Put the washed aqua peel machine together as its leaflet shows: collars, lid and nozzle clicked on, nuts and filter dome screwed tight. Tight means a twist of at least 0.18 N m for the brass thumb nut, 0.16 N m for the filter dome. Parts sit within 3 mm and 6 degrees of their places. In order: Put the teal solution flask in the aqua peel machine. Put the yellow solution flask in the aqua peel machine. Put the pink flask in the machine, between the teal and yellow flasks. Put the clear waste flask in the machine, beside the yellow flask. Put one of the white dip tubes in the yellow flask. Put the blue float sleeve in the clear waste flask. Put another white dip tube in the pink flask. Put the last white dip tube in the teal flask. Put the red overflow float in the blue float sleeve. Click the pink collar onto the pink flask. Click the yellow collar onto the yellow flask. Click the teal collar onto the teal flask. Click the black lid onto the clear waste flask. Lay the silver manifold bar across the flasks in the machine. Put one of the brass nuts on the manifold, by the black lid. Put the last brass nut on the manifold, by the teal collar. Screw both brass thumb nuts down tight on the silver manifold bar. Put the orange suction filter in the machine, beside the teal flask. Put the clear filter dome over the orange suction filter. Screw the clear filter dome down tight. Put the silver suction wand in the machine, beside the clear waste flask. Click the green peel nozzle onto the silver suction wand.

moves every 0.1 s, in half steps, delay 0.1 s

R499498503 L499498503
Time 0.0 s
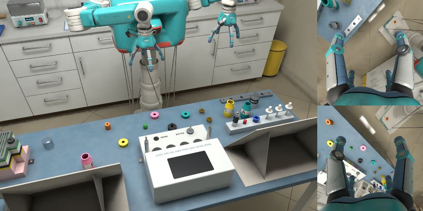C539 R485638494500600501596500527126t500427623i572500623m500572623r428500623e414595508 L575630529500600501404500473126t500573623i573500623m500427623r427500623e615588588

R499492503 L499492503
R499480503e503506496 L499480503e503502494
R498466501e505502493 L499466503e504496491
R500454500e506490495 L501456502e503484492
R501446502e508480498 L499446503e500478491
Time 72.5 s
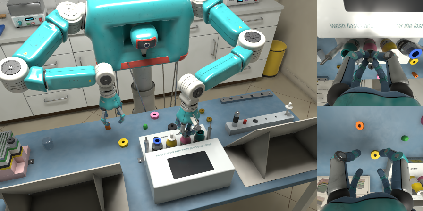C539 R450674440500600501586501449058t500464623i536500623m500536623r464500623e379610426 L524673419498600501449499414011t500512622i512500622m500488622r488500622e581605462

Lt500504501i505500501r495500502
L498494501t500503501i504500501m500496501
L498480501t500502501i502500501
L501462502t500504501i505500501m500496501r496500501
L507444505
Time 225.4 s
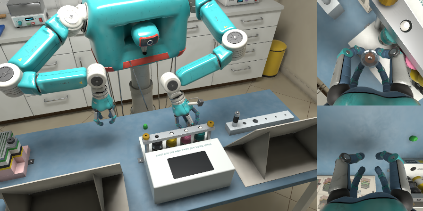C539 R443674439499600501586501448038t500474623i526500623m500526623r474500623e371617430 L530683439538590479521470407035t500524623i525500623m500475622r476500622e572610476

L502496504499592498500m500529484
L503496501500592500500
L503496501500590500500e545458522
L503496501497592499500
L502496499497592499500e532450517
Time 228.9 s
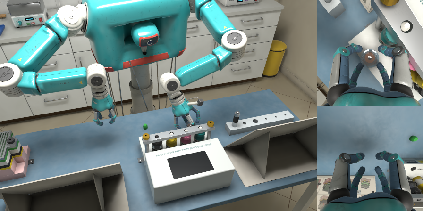C539 R443674439499600501586501448038t500474623i526500623m500526623r474500623e371617430 L530683439541590487539470413052t500533623i532500623m500467623r467500623e570613475

L500498500499456498500t500493500r505500500
L498496501498480501500i495500500m500505500r505500500
L499498503498502501500t500501500i495500500m500500501r504500500
L500498504500524500500t500501500i498500500m500499500
L499498503500544500500t500491497i490500497m500512496r511500496
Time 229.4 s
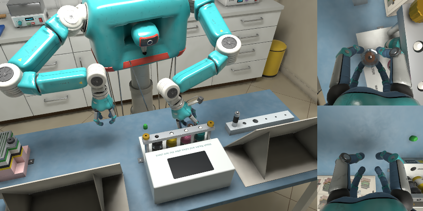C539 R443674439499600501586501448038t500474623i526500623m500526623r474500623e371617430 L529683439543590502568469433040t500527623i528500623m500474623r474500623e565616475

L499498503500566500500t500483493i480500491m500523490r521500490
L502498504500584500500m500521491r519500491
L502496504499590498500t500483493i478500489m500523489r521500490e542464507
L502496504499590498500i477500489r521500490
L503496501500592500500t500482492i476500488m500525487r523500488
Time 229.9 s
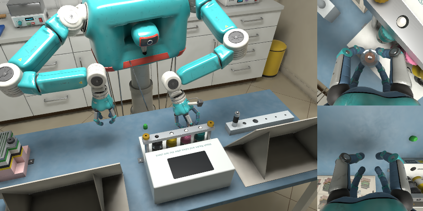C539 R443674439499600501586501448038t500474623i526500623m500526623r474500623e371617430 L530683439536590475512469406036t500525623i526500623m500476623r476500622e574610476

L503496501500592500500t500480490i473500485m500528485r526500486e550460519
L504496500499590498500t500479489i470500483m500530483r528500484
L504496498499592498500t500478489m500531483e542456521
L504496498498592501500
L504496498498592501500e525444514
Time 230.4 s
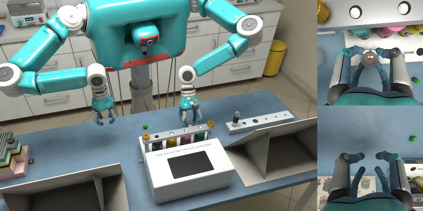C539 R443674439499600501586501448038t500474623i526500623m500526623r474500623e371617430 L530684439504590458435470430035t500524623i525500623m500476623r477500622e587598482

L503496496499592498500
L501496497499590498500e485430488
L501496497498584501500
L497496499499576503500
L496496497498568501500
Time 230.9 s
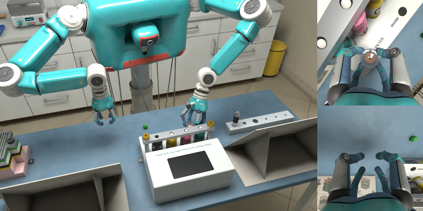C539 R443674439499600501586501448038t500474623i526500623m500526623r474500623e371617430 L530684440470591470405470502035t500524623i525500623m500476623r477500622e586580480

L497494495496558500500e388448457
L496492497498546501500e445486481
L497494499499524503500e484498495
hold
hold
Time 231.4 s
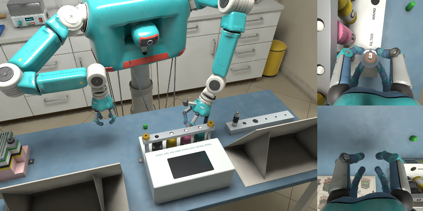C539 R443674439499600501586501448038t500474623i526500623m500526623r474500623e371617430 L531684439459590486416469545035t500524623i525500623m500476623r476500622e564568471

hold
L496494502499498503500t500485493i479500490m500521490r520500491
L496494502499494503500t500496499i495500499m500505499r505500499
L496494502498484501500t500501500i501500500m500499500r499500500
L496494502498470501500t500502500i502500500m500498500r498500500
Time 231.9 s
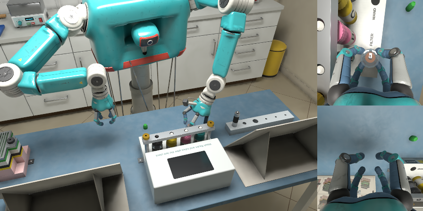C539 R443674439499600501586501448038t500474623i526500623m500526623r474500623e371617430 L531684439460590485416469544037t500525623i526500623m500475623r476500622e564568471

L495498503499446503500t500503500i503500500m500498500r497500500e594544533
L494500505501424502500t500505500i505500500m500495500r496500500
L497500506501410502500t500505500m500495499r495500500
L498498505500402500500m500496499e566604540
L498496501497398499500t500502500i502500500m500498500
